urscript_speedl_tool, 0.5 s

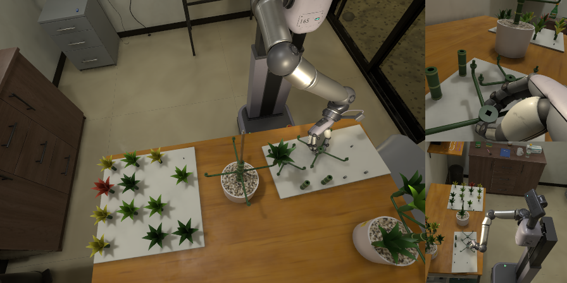R 337 749 349, 13 77 -63, -98 0 -21, 18, tips 13 22 104, 20 52 105, 6 53 105, -8 34 50. Base. Camera 807, -8 88 47, 100 9 0

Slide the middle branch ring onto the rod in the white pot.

speedl(in_tool([0.020, 0.006, -0.027, 0.01, 0.00, -0.01]), a=5)
rq_move(245)
set_thumb([0.000, 0.000, 0.000])
set_index([0.001, 0.002, 0.000])
set_middle([-0.001, 0.001, 0.002])
set_ring([0.000, 0.003, -0.004])
set_base([0.000, 0.000, 0.000])
